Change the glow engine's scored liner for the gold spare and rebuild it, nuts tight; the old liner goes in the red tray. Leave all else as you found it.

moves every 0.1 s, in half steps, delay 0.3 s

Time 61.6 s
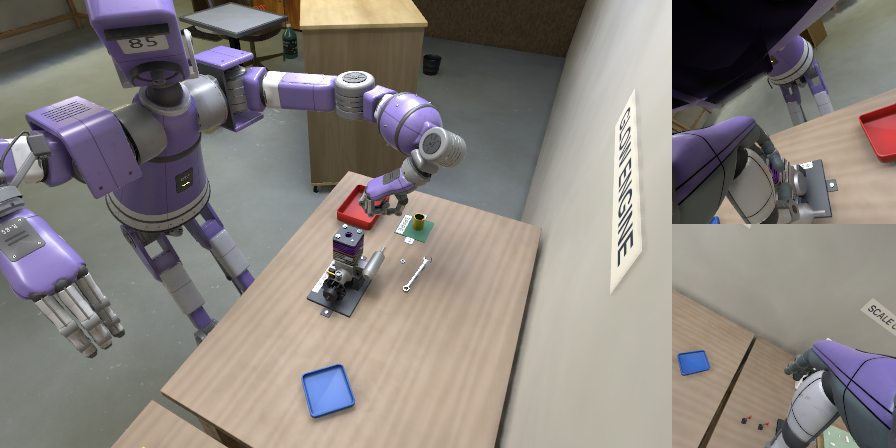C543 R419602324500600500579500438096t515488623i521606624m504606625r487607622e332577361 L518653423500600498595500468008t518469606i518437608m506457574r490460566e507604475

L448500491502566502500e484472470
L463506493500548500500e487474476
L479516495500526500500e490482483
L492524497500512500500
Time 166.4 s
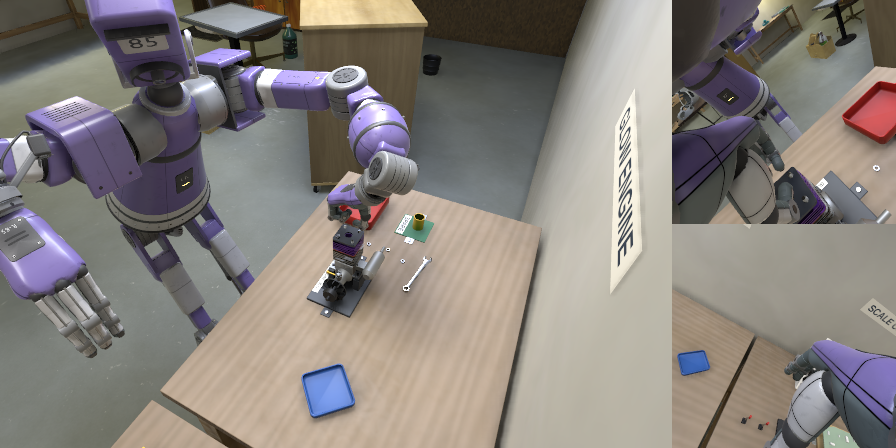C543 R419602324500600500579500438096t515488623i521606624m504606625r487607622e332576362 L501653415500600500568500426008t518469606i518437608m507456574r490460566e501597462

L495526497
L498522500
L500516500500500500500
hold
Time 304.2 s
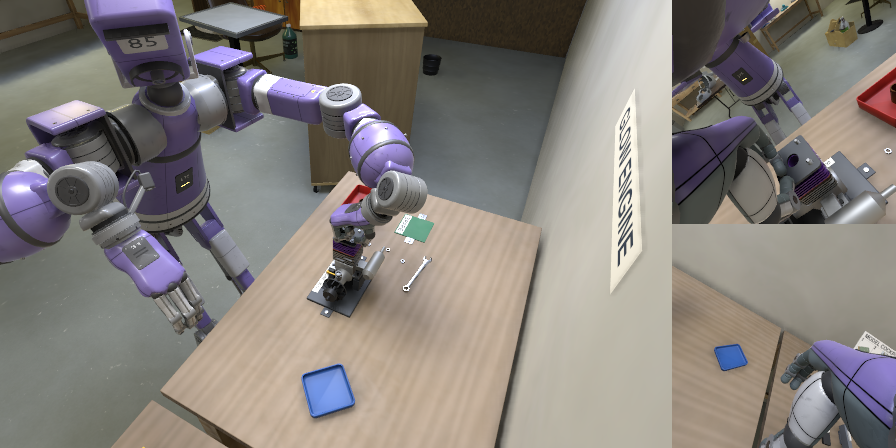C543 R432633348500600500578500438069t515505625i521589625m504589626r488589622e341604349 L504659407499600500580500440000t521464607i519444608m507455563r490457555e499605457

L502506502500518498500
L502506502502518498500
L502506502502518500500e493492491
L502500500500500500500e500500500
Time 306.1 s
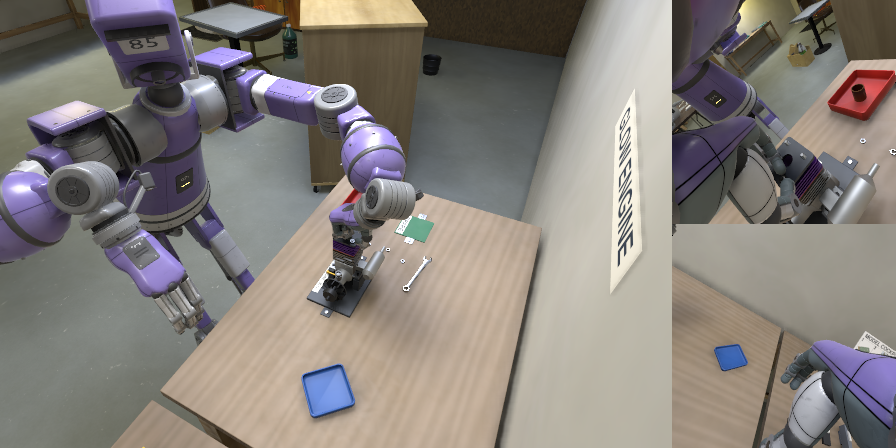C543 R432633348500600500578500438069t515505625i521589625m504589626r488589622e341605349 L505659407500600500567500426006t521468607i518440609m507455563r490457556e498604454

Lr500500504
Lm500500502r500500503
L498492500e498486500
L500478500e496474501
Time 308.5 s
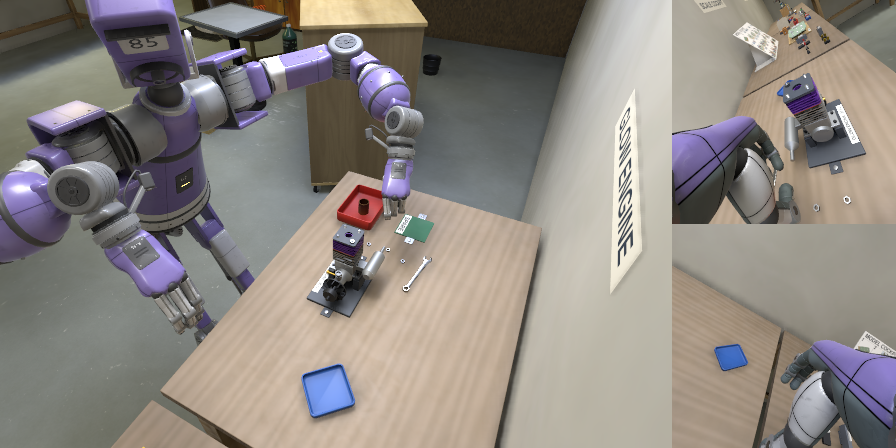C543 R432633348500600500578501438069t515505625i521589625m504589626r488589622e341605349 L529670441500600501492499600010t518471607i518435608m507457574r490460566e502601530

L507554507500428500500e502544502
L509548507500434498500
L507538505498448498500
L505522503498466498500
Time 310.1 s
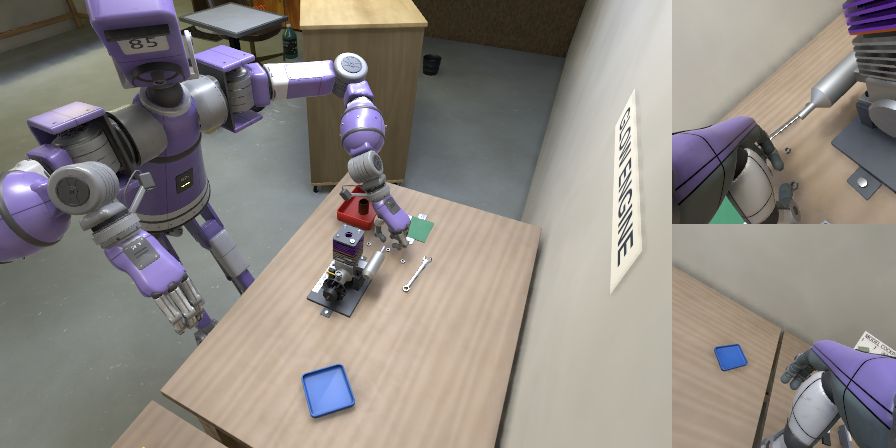C543 R432633348500600500578501438069t515505625i521589625m504589626r488589622e341604349 L532695439499600500424499565010t518471607i518435608m507457574r490460566e506614522

L500510500
hold
hold
hold
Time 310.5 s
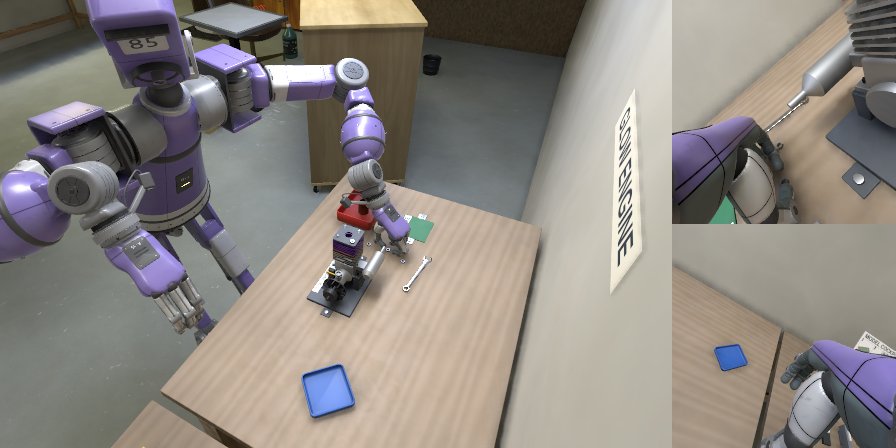C543 R432633348500600500578500438069t515505625i521589625m504589626r488589622e341604349 L532699438499600500424499565010t518471607i518435608m507457574r490460566e506616521

Lt500495500i501505500
hold
Li501505500
Li500505500
Li500505500
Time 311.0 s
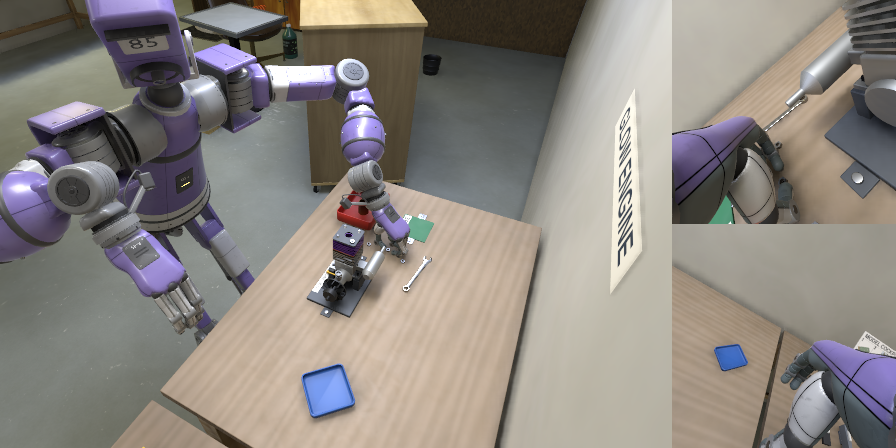C543 R432633348500600500578500438069t515505625i521589625m504589626r488589622e341604349 L532699438499600500424499565004t518467607i518439608m507457574r490460566e506616521

Lt499498500i500505500
Lt500497500i501505500
Lt500499499i500501499
Lt501497497i501503497m500500498r500500498
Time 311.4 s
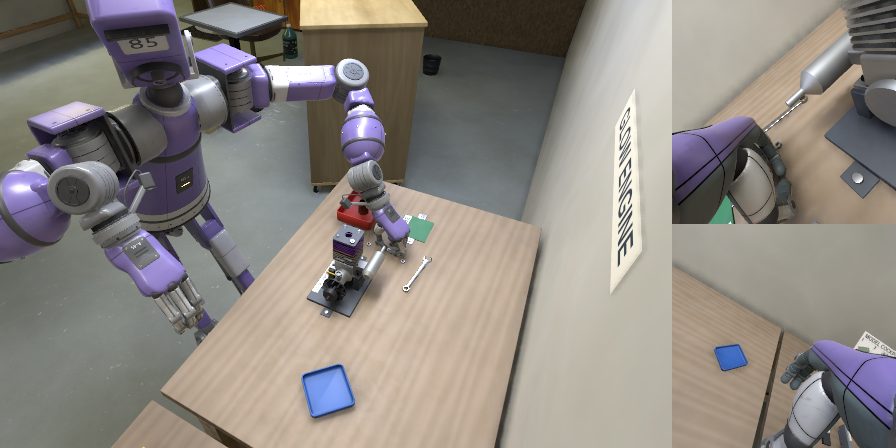C543 R432633348500600500578500438069t515505625i521589625m504589626r488589622e341604349 L532699438499600500424499565000t518466607i519444608m507457574r490460566e506616521

Lt501495496i501505496m500500497r500500497
Lm500500497r500500497
Lt500494497i501506497m500500497r500500497
Lm500500497r500500497
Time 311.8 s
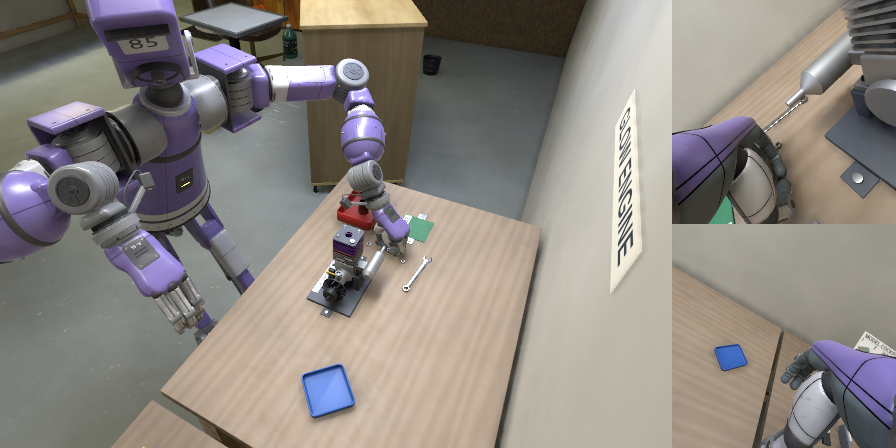C543 R432633348500600500578501438069t515505625i521589625m504589626r488589622e341604349 L532699438499600500424499565000t518465606i519445608m507457572r490460564e506616521

Lm500500497r500500497
Lm500500497r500500497
Lt500496498i501505498m500500497r500499497
Lt500497499i500503499
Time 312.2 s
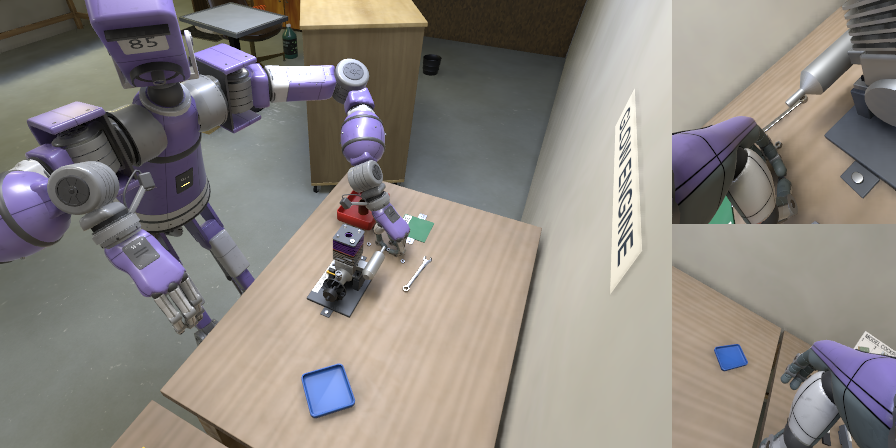C543 R432633348500600500578500438069t515505625i521589625m504589626r488589622e341604349 L532699438499600500424499565000t518465606i519445608m507457568r490460560e506616521

L500498500m500499499r500498500
L500494500m500499500
L500488500m500499501e500488502
L500480500500498500500e500486502
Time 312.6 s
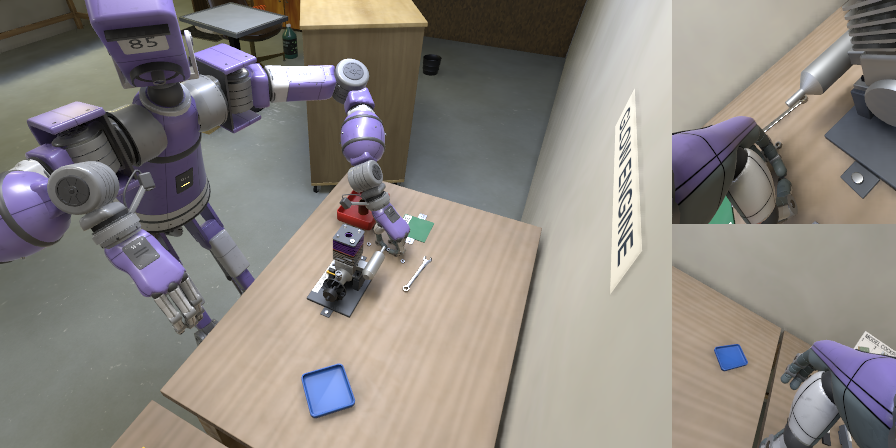C543 R432633348500600500578500438069t515505625i521589625m504589626r488589622e341604349 L532699438499600500424499565000t518466606i519445608m507456565r490459558e506616521

L500470498500496500500e499486506
L496464499500486500500e500484502
L494456497500472500500i501504498e502486498
L487440492500454500500e506484485
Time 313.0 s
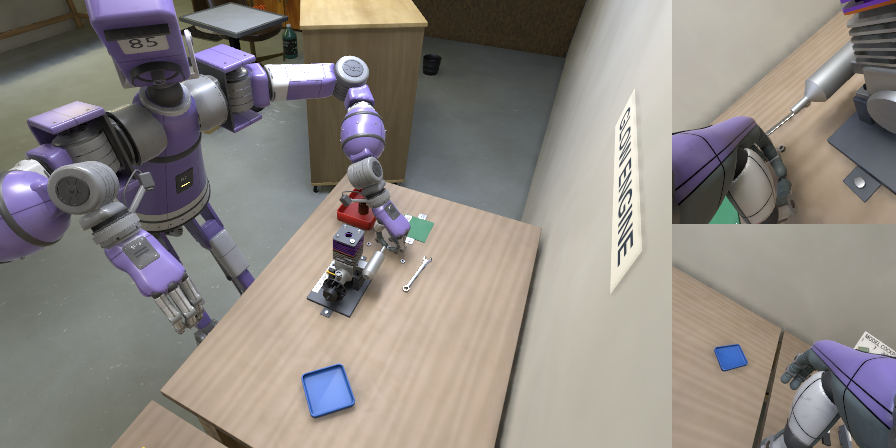C543 R432633348500600500578501438069t515505625i521589625m504589626r488589622e341604349 L532695438499600500423499564000t518465606i519445608m507455566r490458558e506613522

L482420488500436500500t500496498i501505497e511478464
L480404485502422500500t501495498m500500499r500500499e516468441
L478392485502412500500t501494498i501506497m500500498r500500498e517458419
L474392483502410500500r500499498e514454409
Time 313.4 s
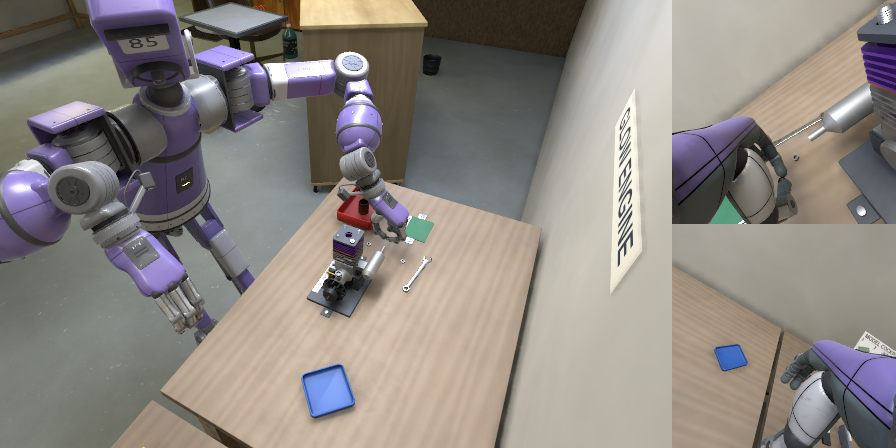C543 R432633348500600500578501438069t515505625i521589625m504589626r488589622e341604349 L529682437499600499407500537000t518466606i519445608m507455566r490458559e507610519

L469404482502414500500t500493497i501507496m500500498e507456406
L460420475502416502500e498440395
L449442469502418502500e486426385
Re500500498 L438462460502418500500e474424382
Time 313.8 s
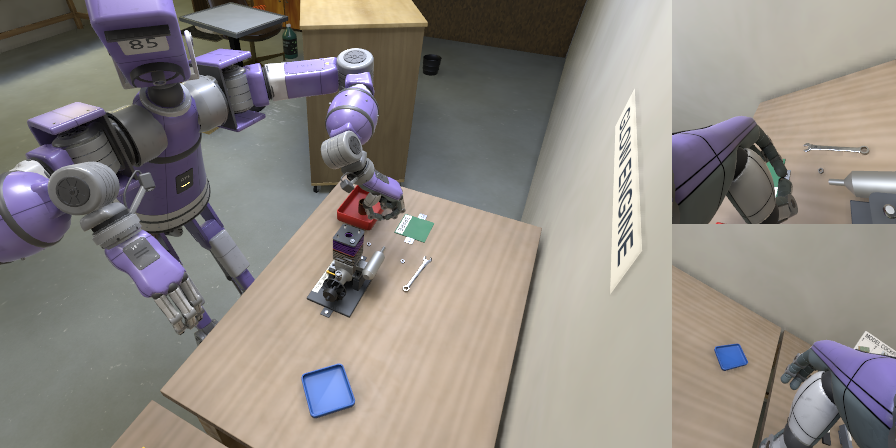C543 R432632348500600500578500438069t515505625i521589625m504589626r488589622e341604349 L524661434500600499403500476000t518466607i519445608m507455564r490457556e509601502

L427480453502420500500e462432382
L429494455502430500500e460452396
L441498464500444500500e461462419
L458504475500460500500e468472446
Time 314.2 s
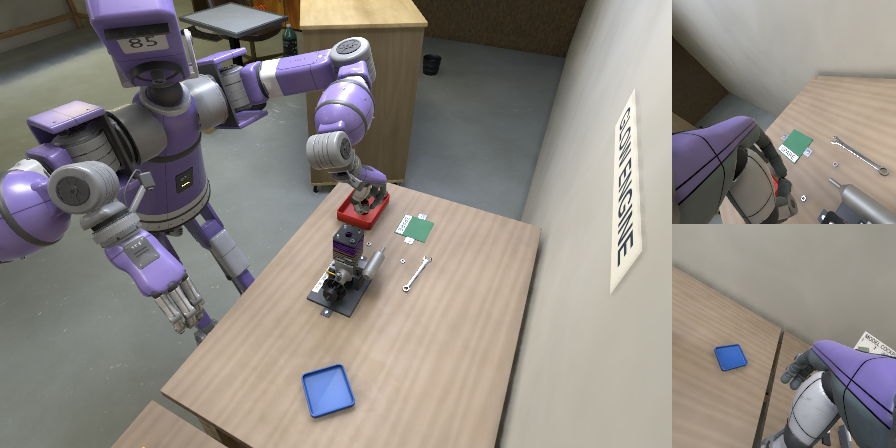C543 R432633348499600500578501438069t515505625i521589625m504589626r488589622e341604349 L512652426500600499433500426000t518466607i519445608m507455563r490457556e505587479

L476516487500476502500e481490464
L489520491i501506497r500500499e489496479
L497520496t500496498i501504498e495498491
L500516500500500500500m500500501r500501501e497500494
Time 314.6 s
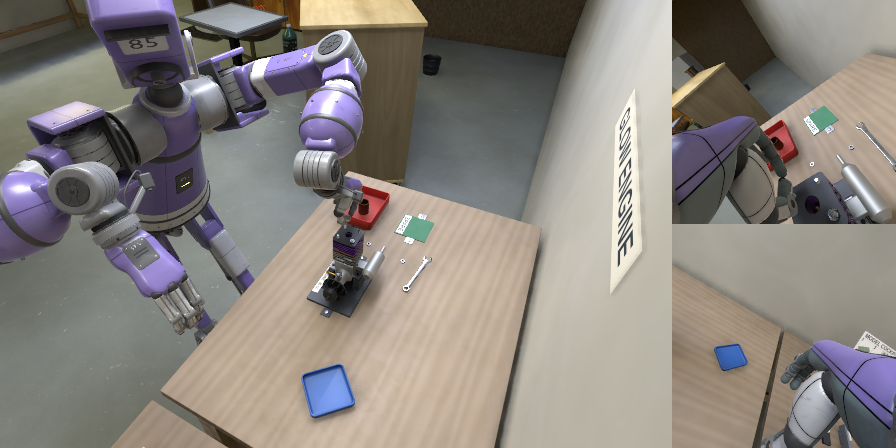C543 R432633348500600500578501438069t515505625i521589625m504589626r488589622e341604349 L502653420501600500459500409000t518466607i519445608m507455563r490457556e498581466

Lm500500502r500501502e497498496
Lm500500503r500501503
hold
hold
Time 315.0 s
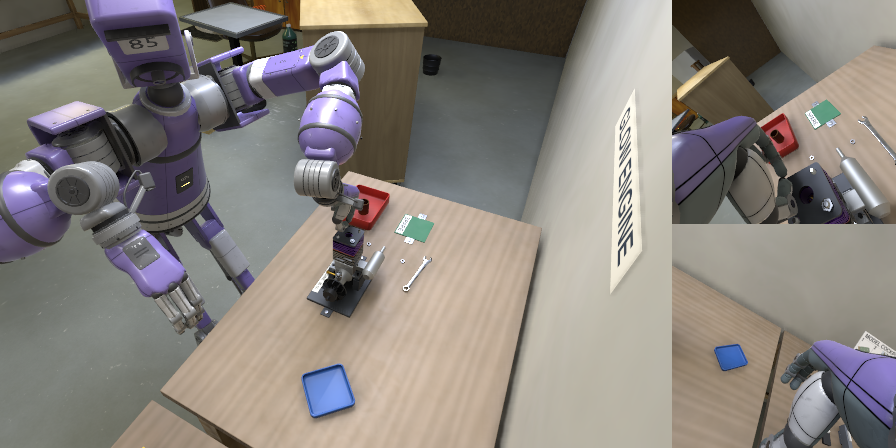C543 R432633348500600500578501438069t515505625i521589625m504589626r488589622e341604349 L502656420500600500460500408000t518466607i519445609m507455564r490458557e497581464

hold
L500502500
L500504498
L500506498
L500506500
hold
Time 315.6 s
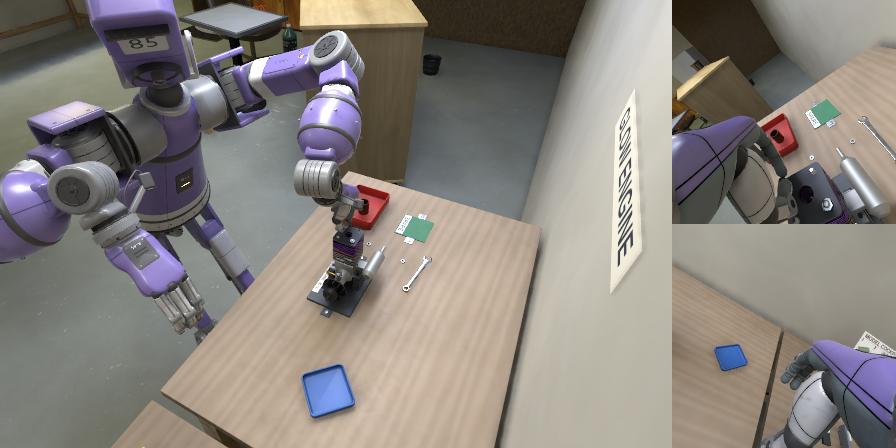C543 R432633348500600500578500438069t515505625i521589625m504589626r488589622e341604349 L502656420500600500460500408000t518466607i519445609m507455566r490458559e497581464

L500504500
L500506500
L500500500
Lt501496498i501505497
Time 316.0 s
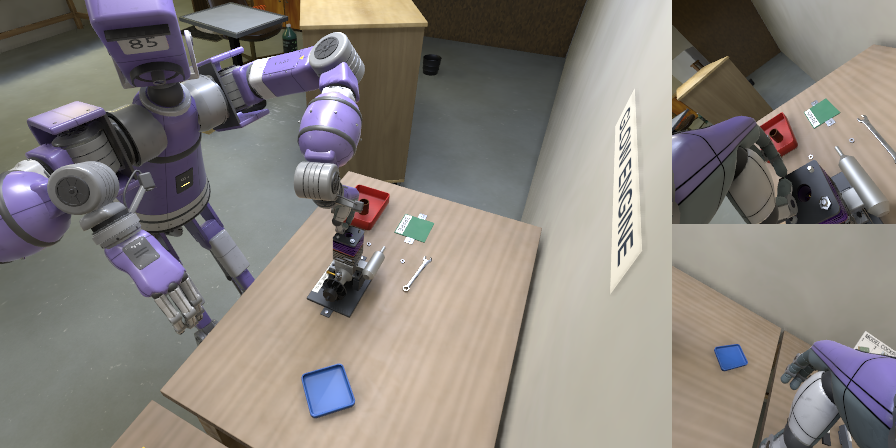C543 R432633348500600500578500438069t515505625i521589625m504589626r488589622e341604349 L502657420500600500460500408000t518465607i519445608m507455566r490458559e497581464

Lm500500499r500500499
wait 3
L502500500500522500500t500497499i500504498
L502500500500546502500t501496498i501505497
L502502500500558500500t501495498i501505497m500500499
L500502500500558500500t501494497i501506496r500499499
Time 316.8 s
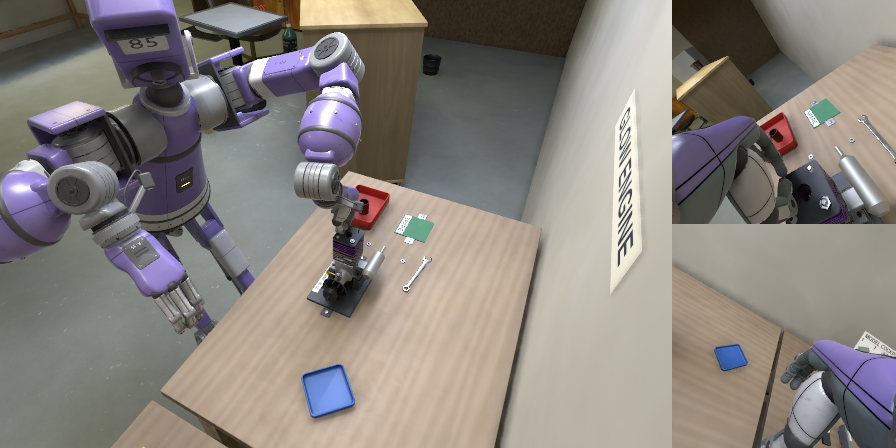C543 R432633348500600500578501438069t515505625i521589625m504589626r488589622e341604349 L502657420500600500455500411000t518466607i519445608m507455565r490458558e497581464

L500500500500556500500t501493497m500500498
L500500498500558500500t500492496i501507495r500499498e504484528
L500500498500556500500t500491496i502508495
L500500498500558500500t500490495i502509494
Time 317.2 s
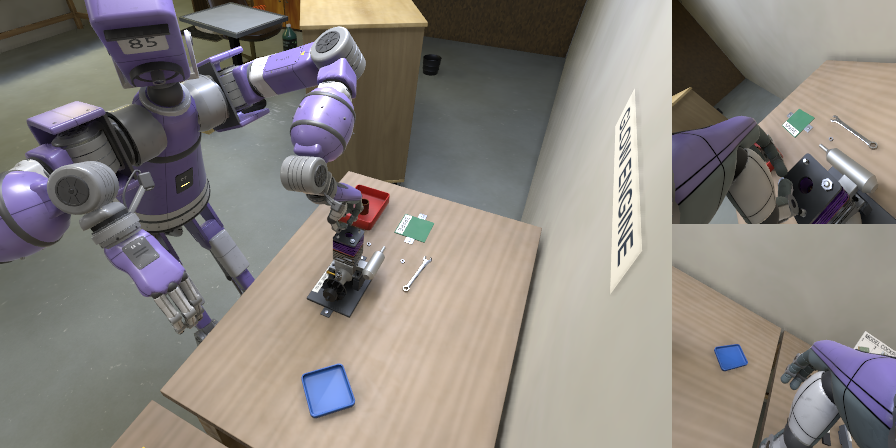C543 R432633348500600500578500438069t515505625i521589625m504589626r488589622e341604349 L502658420500600500426500433000t519466607i519445608m507455564r490457557e499579469

L502500498500556500500i502510494
L502500500500556500500t501490495e508492541
L502500500500558500500
L500502498500560500500e518512556
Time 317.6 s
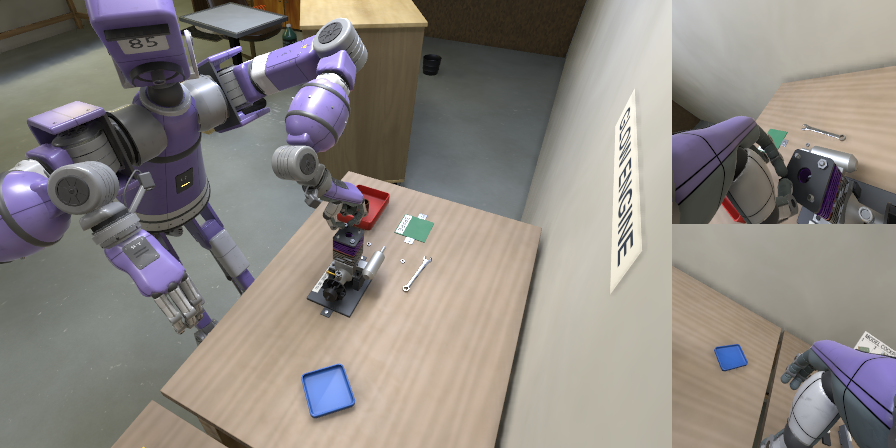C543 R432633348500600500578500438069t515505625i521589625m504589626r488589622e341604349 L502658420500600500405500469000t518465607i519445608m507455563r490457556e500577476

L500502498500570500500
L500502498500582502500
L500502498500590502500e519540596
L500502500500592500500
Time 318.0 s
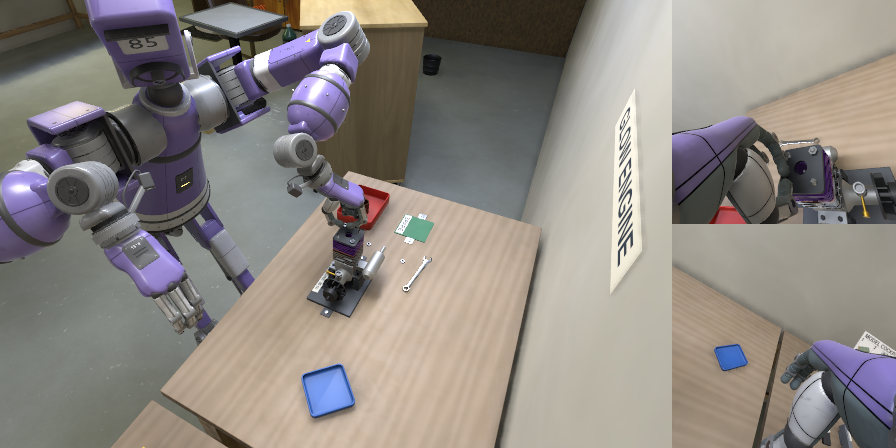C543 R432633348500600500578500438069t515505625i521589625m504589626r488589622e341604349 L502658419500600500401500512000t518465607i522446608m507455563r490457556e503578488

L500502500500592500500
L500502500500590500500e500532573
L500502500500588502500e500534559
L500502500500582502500
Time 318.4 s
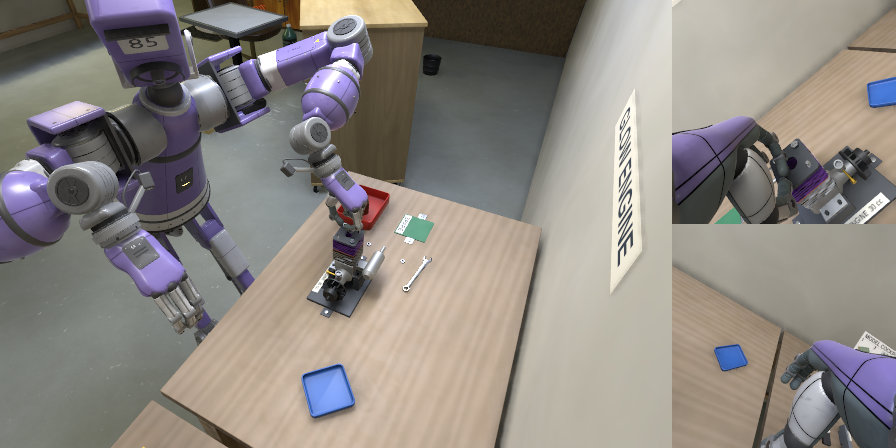C543 R432633348500600500578500438069t515505625i521589625m504589626r488589622e341604349 L502658419500600501434499575000t518466607i522446608m507455563r490457556e506585506

L500498500498556500500
L502496500498524500500t502489495
L502494500
hold
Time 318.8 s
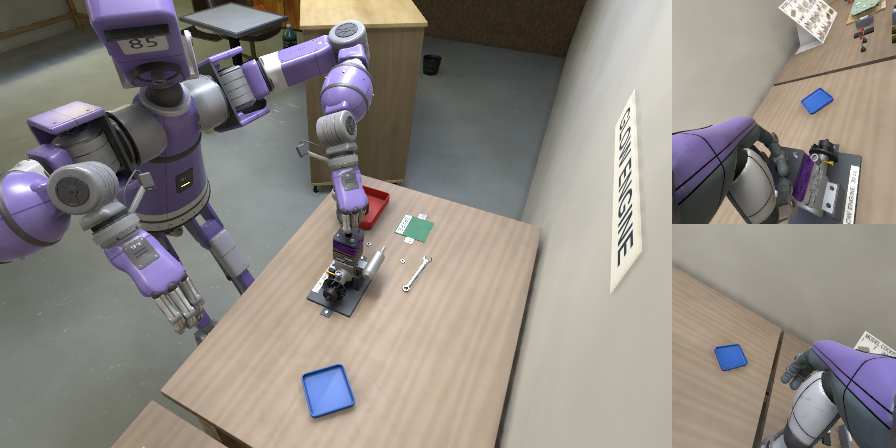C543 R432633348500600500578501438069t515505625i521589625m504589626r488589622e341604349 L501658419500600501481499598000t518465607i522446608m507455563r490457556e505590515

hold
L504498501t502491495i499510493
L506500503500496500500t501496498i499505497
L507500505500488500500t499500500i501500500
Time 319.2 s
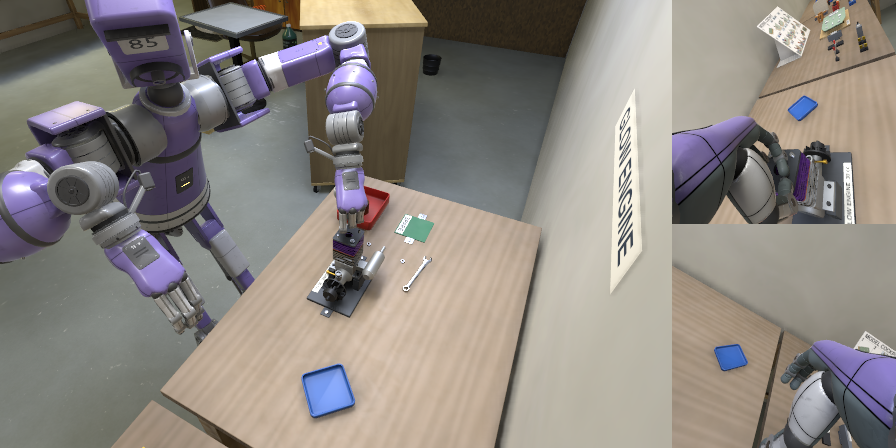C543 R432633348500600500578500438069t515505625i521589625m504589626r488589622e341604349 L502657419500600500486500599000t519465608i522446609m507455563r490457556e505590515

L503500506502474500500t499501500i502499500
L499502506502446502500t499502500i501498500e505512493
L497500505500420502500t500503500i501498500e511524476
L498500502500402500500t499504499i500495499m500500502r500501502
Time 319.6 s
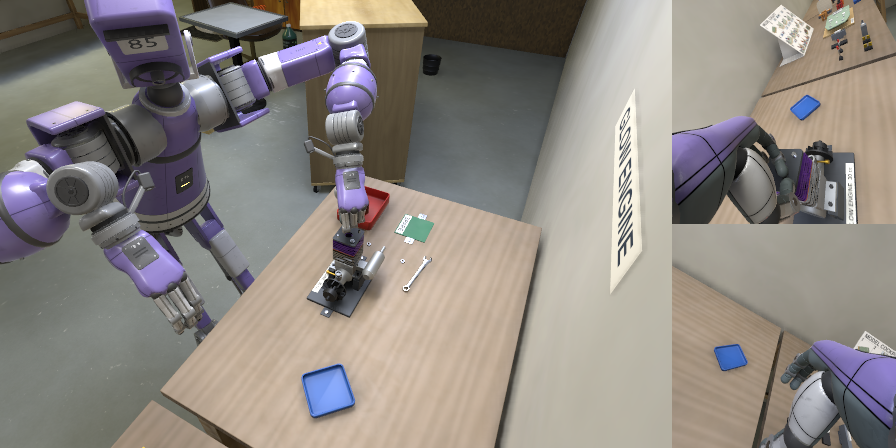C543 R432633348500600500578500438069t515505625i521589625m504589626r488589622e341604349 L502657419501600500481500598000t519465608i522445609m507455563r490457556e505590515

L498498500500394500500t499502499i498495498m500501506r500501505
L498502500500386500500t499500499i497496499m500502507r500503506e506482392
L498502500502388498500i497499500m499501507r500502506e498478383
L496502501502384498500t499499500m499500505r500501505e490478378
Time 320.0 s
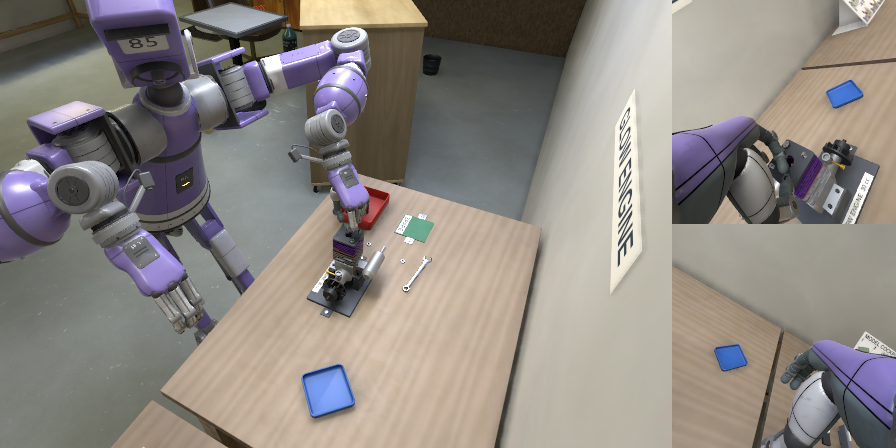C543 R432633348500600500578500438069t515505625i521589625m504589626r488589622e341604349 L502657420500600500429499570006t519469607i522441609m507456564r490457557e508592506

L496502501502384500500e485488389
L496506501502386500500i499501500r500500502e476484400
L496508501502386502500e465468406
L496506499502414500500m500500501r500500501e466464430
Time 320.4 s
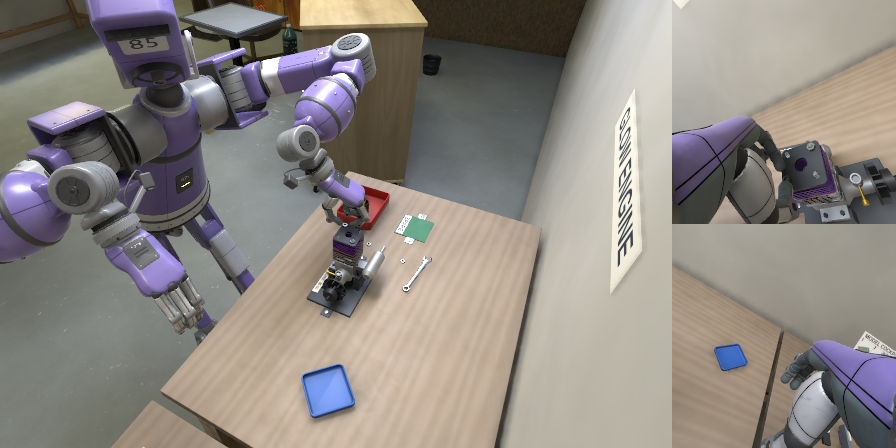C543 R432633348500600500578500438069t515505625i521589625m504589626r488589622e341604349 L502657420500600499400500496005t518468607i519438608m506457573r490460564e506589483

L498500498502458500500
hold
hold
Li500501500
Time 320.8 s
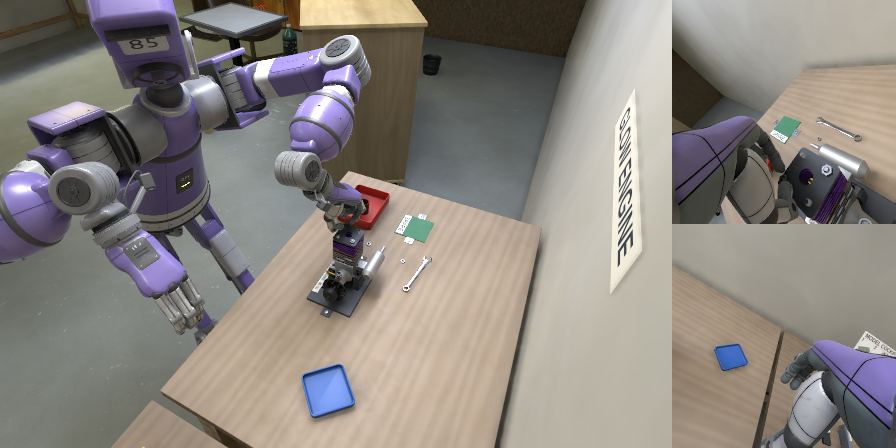C543 R432633348500600500578500438069t515505625i521589625m504589626r488589622e341604349 L501658420500600500425500434005t517468607i518439608m506457574r490460566e501583470

L502500500t500495500i501506500
L502500502500502498500
L502502502500504498500i500506499
L502502502500506500500t500502499i500506499
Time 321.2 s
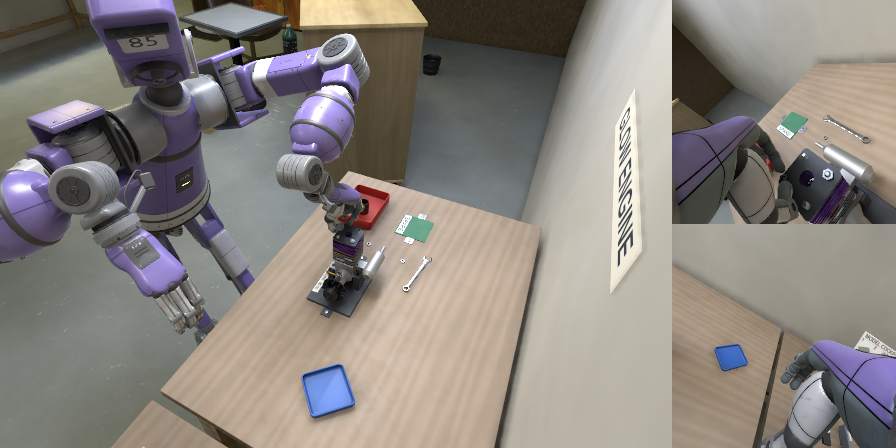C543 R432633348500600500578501438069t515505625i521589625m504589626r488589622e341604349 L501658420499600500426500433005t517467607i518439608m506457574r490460566e501584469

L502502502500516502500t500499498i500503498m500499500r500500499
L502500500498532500500t501494496i501506496m500500497r500500497
L500500500498564500500t501490495i501507495
L502500500500594500500m500500497r500500497e513486563
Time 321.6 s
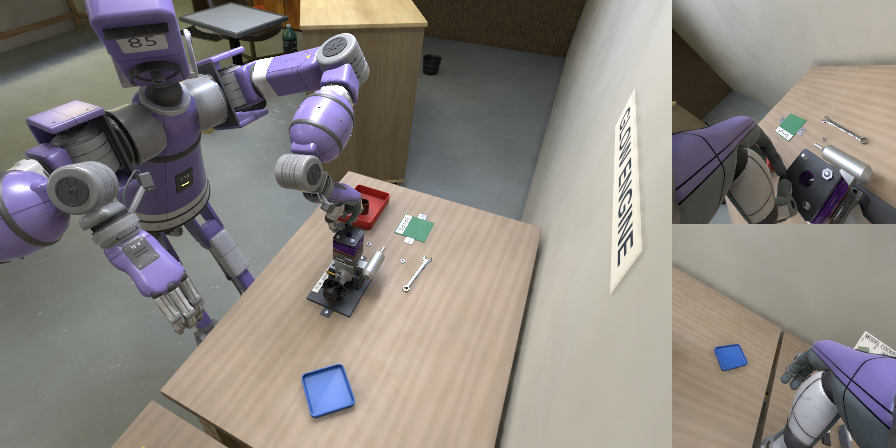C543 R432633348500600500578501438069t515505625i521589625m504589626r488589622e341604349 L502658420500600500422500438001t517467607i519445608m506457574r490460566e501583471

L502500500500610500500t501490495i502509495m500500497r500500497
L502500500500614500500m500500497e516496601
L502500500500614500500m500500497r500500497
L502500500500612500500e507514612
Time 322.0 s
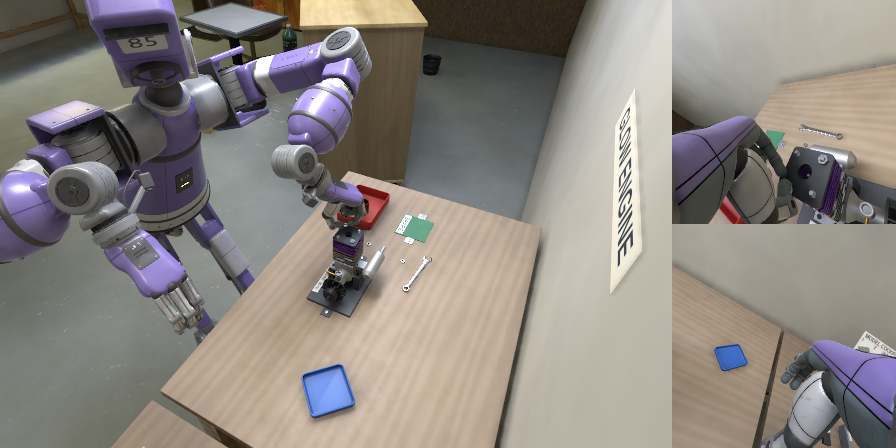C543 R432633348500600500578501438069t515505625i521589625m504589626r488589622e341604349 L502658420500600500401500483000t518466606i519445608m506457571r490460562e504581483

L502500498500610500500m500500497r500499497e507538610
L500500500500608500500
L500502500498596502500m500500497r500499498
L500502500498584502500
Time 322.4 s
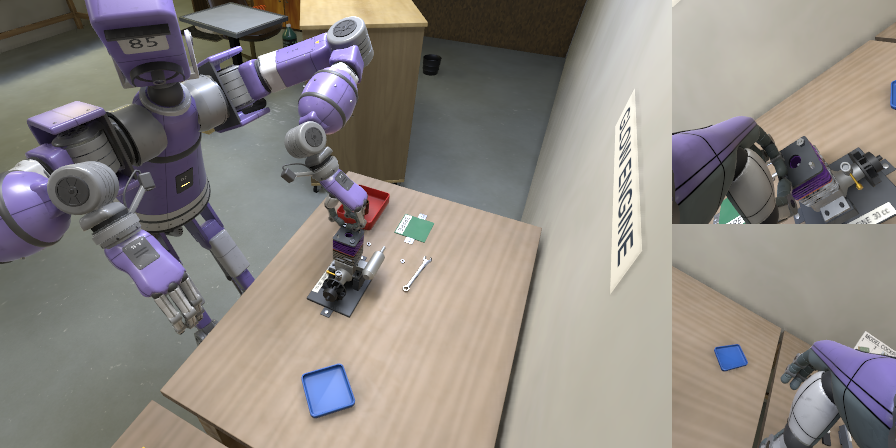C543 R432633348500600500578500438069t515505625i521589625m504589626r488589622e341604349 L502658420500600501420500560000t518465606i520445608m506457567r490460559e506585505

L500502500500574500500m500499498r500499499
L502500500500572500500e503522508
L502500500500570502500e509540505
L502500500498570502500
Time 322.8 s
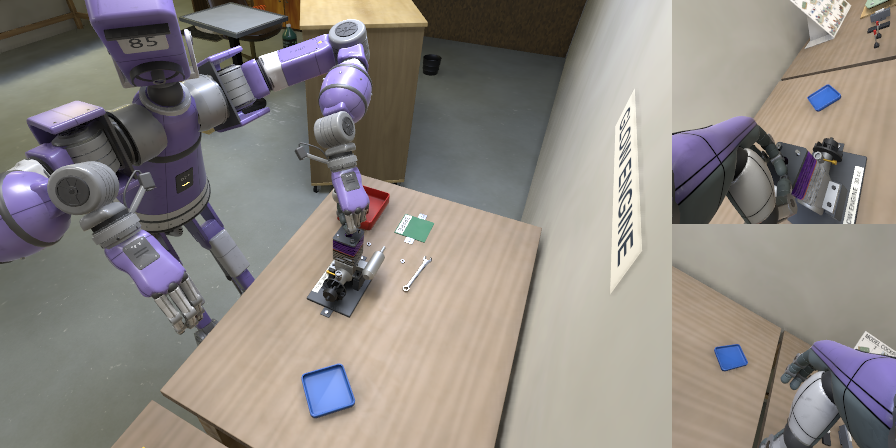C543 R432633348500600500578501438069t515505625i521589625m504589626r488589622e341604349 L502658419500600501482499598000t518465606i520445608m506456564r490458557e505589515

L502500500498576502500
L500500500500590500500
L500502500500600502500
L500502500500608502500e513524418
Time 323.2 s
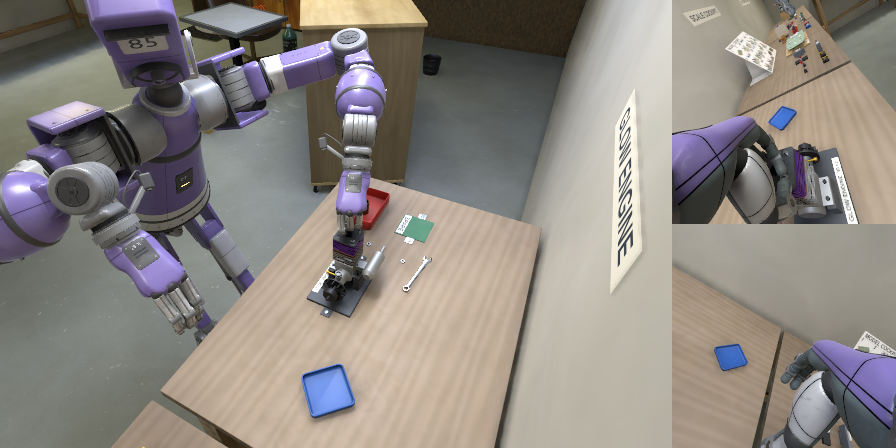C543 R432633348500600500578500438069t515505625i521589625m504589626r488589622e341604349 L502658419501600500526500597000t518465606i520444609m506456563r490458556e507597513

L500502500500612502500
L500500500500616502500e501514391
L498502500500612502500
L498502502502614500500t501492496i501511493m500499499r500499499e486500395
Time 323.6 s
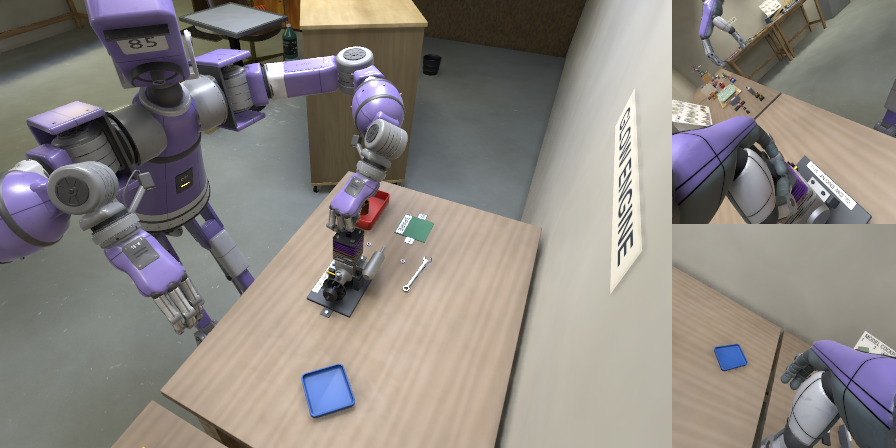C543 R432633348500600500578500438069t515505625i521589625m504589626r488589622e341605349 L502658419501600500584499554000t518464606i520444609m506456563r490458556e510603497

L498500502502596500500
L500500502502554500500
hold
hold
